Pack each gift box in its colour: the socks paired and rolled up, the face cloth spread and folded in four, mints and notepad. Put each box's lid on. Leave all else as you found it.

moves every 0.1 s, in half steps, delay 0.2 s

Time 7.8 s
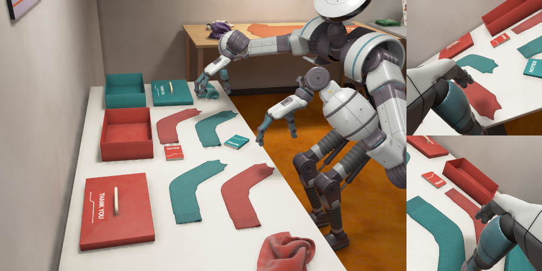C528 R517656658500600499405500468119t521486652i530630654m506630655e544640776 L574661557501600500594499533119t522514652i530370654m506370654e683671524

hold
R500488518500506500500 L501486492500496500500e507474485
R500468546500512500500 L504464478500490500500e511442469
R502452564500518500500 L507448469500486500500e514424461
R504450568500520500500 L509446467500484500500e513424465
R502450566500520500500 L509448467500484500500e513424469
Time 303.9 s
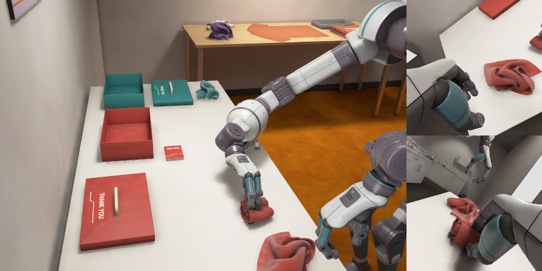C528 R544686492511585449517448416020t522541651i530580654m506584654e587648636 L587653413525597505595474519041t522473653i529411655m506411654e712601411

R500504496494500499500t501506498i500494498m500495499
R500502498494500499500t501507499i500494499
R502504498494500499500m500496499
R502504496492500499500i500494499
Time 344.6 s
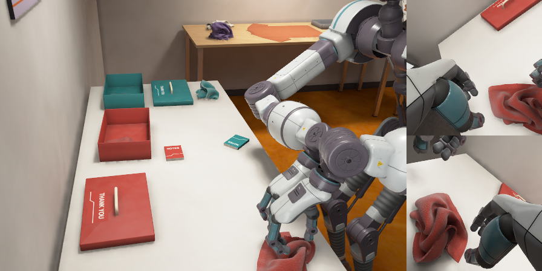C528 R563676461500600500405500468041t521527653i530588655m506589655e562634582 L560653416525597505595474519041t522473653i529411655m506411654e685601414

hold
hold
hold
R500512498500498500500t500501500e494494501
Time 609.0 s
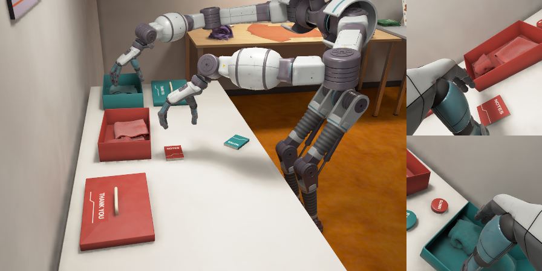C528 R409661704502600501407502463115t521491653i530625655m506627655e514600796 L482658580501600500597499523093t521499653i530386655m506385655e615591546

R531498421500516502500m500496500e488504457
R527504425500514502500t500503500i500505498m500495500e488506453
R526518431500510500500t500503500i500504498m500495500e490512453
R524522436500508500500t500503500i500502498m500495500e492514453
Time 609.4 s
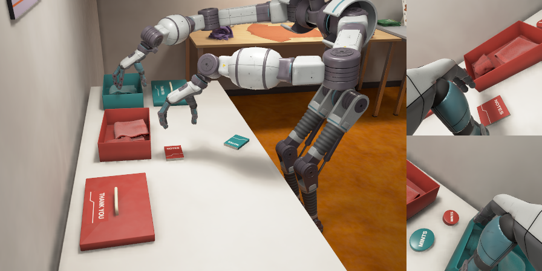C528 R416660687500600500403500474105t521495654i529618657m506623655e511600788 L482658580501600500597499523093t521499653i530386655m506385655e615590546

R522524438500508500500t500503500i500510498m500495500e493514450
R524524436500508500500m500495500e495514448
R522524438500508500500t500503500m500495500e495514448
R516536456m500496500e499518462
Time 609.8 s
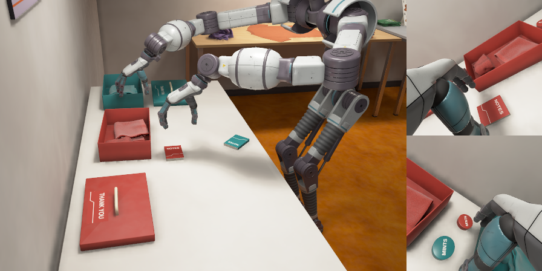C528 R421665673500600500402500481101t521499654i529623655m506617655e509603777 L482658580501600500597499523093t521499653i530386655m506385655e615591546

R508548477500502502500t500502499i500501500m500496500
R503552488t500502499
R503552492t500503500
R503532494t500504501i500494502m500498500
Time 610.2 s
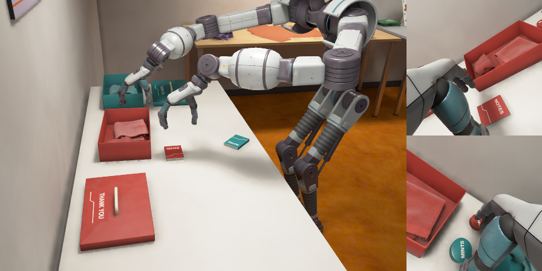C528 R424673664500600500401500484097t521502653i530628654m506611655e509607769 L482658579501600500597499523093t521499653i530386655m506385655e615591546

Rt500513501i500488503m500495500
Rt500501500i500497500m499500500
Ri500498499m500502500
Ri500498498m500503500
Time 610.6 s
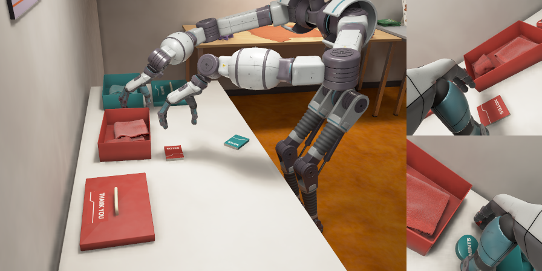C528 R425679663500600500401500484083t522510654i529619656m506608655e510611767 L482658580501600500597499523093t521499653i530386655m506385655e615591546

Ri500492499
Rt500501500i500497500m500499500
R500502500t500509500i500498501m500496500
R500512500t500500499i500498500m500499500
R500524502t500498500
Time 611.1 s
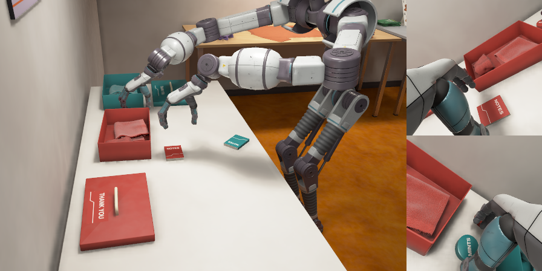C528 R425679663500600500401500484086t521506654i529614655m506610655e510610767 L482658580501600500597499523093t521499653i530386655m506385655e615591546

R502530502
R500530504t500499500i500497500e502506498
R500532504
R500528502
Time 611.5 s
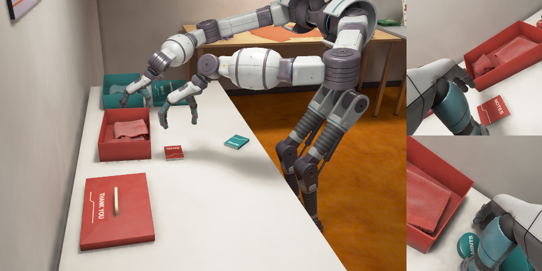C528 R425684664500600500401500484084t521506653i529612655m506609655e510613766 L482658580501600500597499523093t521499653i530386655m506385655e615591546

R502520502
R500504500
hold
Rt500502500m500498500
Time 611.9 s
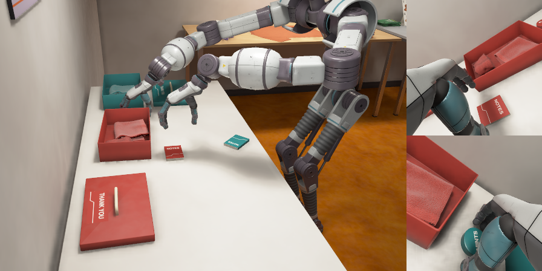C528 R425689664500600500401500484082t521507653i529610655m506609654e511614766 L482658580501600500597499523093t521499653i530386655m506385655e615590546

Rt500505500i500496500m500495500
Rt500509500i500492500m500491500
Rt500511500i500490500m500489500
Rt500511500i500489500m500489500
Rt500508500i501490500m500495500
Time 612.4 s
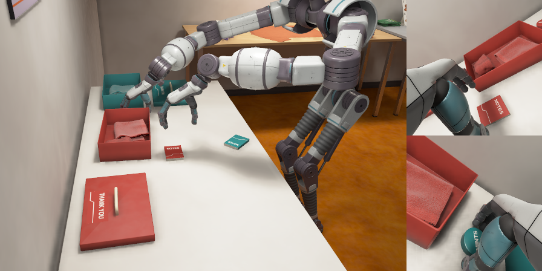C528 R425689664499600500401499484071t521513653i529604655m506603655e511614766 L482658580501600500597499523093t521499653i530386655m506385655e615590546

Rt500502500i501495500m500496500
Rt500499500i500499500m500499500
Rt500505499i500497499m500497499
Rt501512499i500494499m500496499
Rt501514498i500493499m500495499
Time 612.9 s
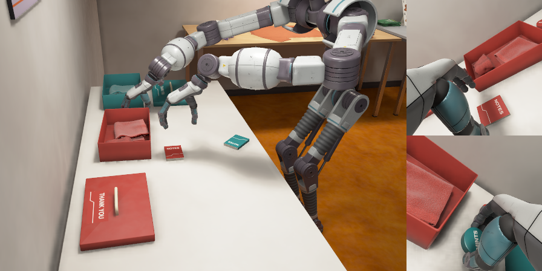C528 R425688664499600500401499484057t522518653i530596655m506595655e511614766 L482658580501600500597499523093t521499653i530386655m506385655e615590546

Rt501515498i500491499m500493499
hold
hold
hold
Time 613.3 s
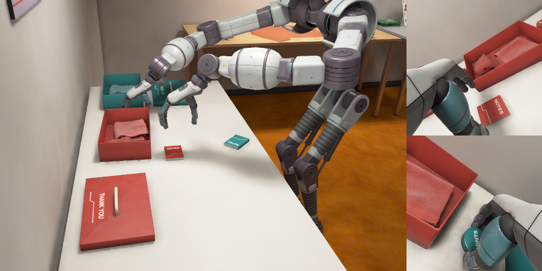C528 R425689664500600500401500484054t522521653i530594654m506594654e511614766 L482658580501600500597499523093t521499653i530386655m506385655e615590546

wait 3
R500494500
R500480500
R500466500
R500464500
R497456508
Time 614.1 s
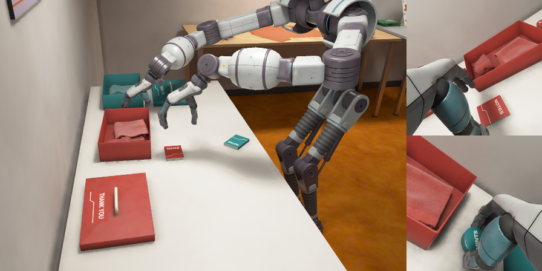C528 R425685664499600500401499484053t522520653i530594654m506594655e510613767 L482658580501600500597499523093t521499653i530386655m506385655e615590546

R490442519e492468521
R484428528e492458527
R485424532e495462529
R480438542e497470532
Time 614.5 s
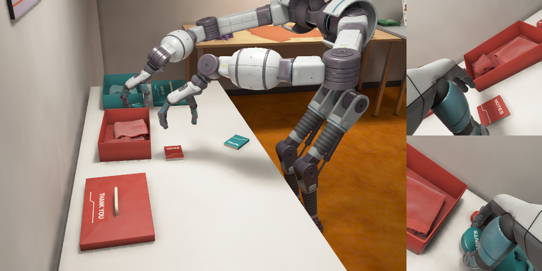C528 R423673668499600500401499484053t522520653i530594654m506594655e509607771 L482658580501600500597499523093t521499653i530386655m506385655e615591546

R473466561e501482538
R465484574e506488546
R463488578500500498500e506488546
R465490578e508492543
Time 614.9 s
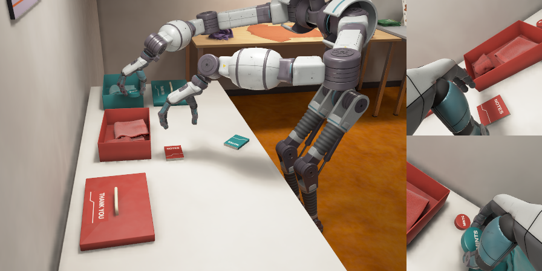C528 R419663677499600500401499484053t522520653i530594654m506594655e509603777 L482658580501600500597499523093t521499653i530386655m506385655e615591546

R465486576e508490541
R467490573e509490537
R466498569
R464500570
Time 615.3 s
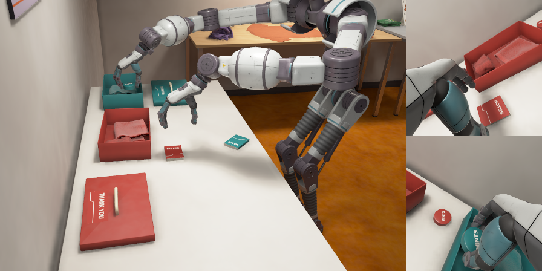C528 R411661694500600500401500484053t522520653i530594654m506594655e511600786 L482658580501600500597499523093t521499653i530386655m506385655e615591546

R466506567
R464504568
R464502568e506494522
R466502567e504492520
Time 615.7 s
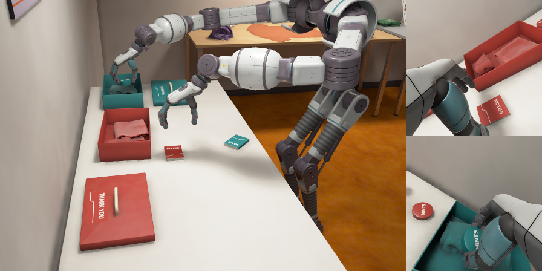C528 R403662709500600500401500484053t522520653i530594654m506594655e513600792 L482658580501600500597499523093t521499653i530386655m506385655e615590546

R466502567e506496518
R473510557e505502512
R485526536
R494538523
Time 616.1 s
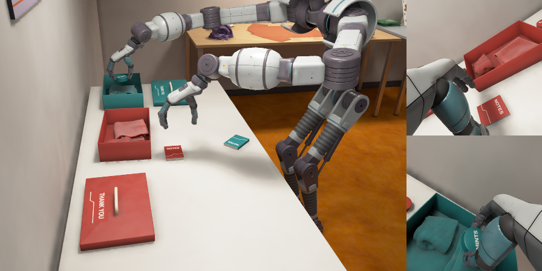C528 R396662724500600500401500484053t522520653i530594654m506594655e514599796 L482658580501600500597499523093t521499653i530386655m506385655e615591546

R498542518
R497540514
R499538506
R502538500
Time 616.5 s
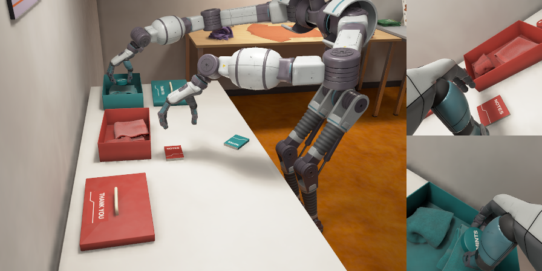C528 R394670729500600500401500484053t522520653i530594654m506594655e515602797 L482658580501600500597499523093t521499653i530386655m506385655e615590546

R502540500
R500534500
R500524500
R500516500e498500498
